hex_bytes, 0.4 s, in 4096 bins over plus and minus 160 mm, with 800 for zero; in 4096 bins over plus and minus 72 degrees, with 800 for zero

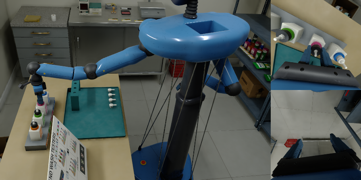R 454 1142 1676, -22 85 47, -90 0 -43, 94. L -511 1010 1257, 1 100 1, -40 0 92, 33. Base. Camera 1160, 4 58 81, 100 -7 0

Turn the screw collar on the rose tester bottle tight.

800800800800800800000800800800800800800859800800800
